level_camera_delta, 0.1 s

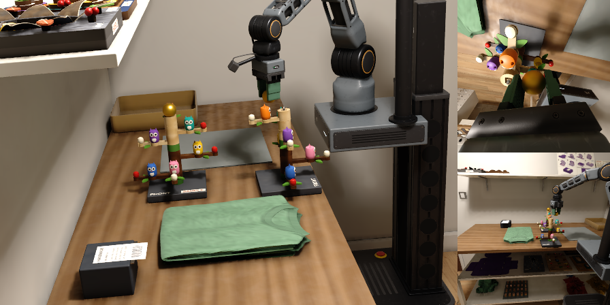R 77 507 1840, 0 100 0, -44 0 90, 38. Base. Camera 1594, -3 34 94, 100 8 0

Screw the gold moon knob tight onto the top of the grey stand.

R527484463499474500491 B500500500
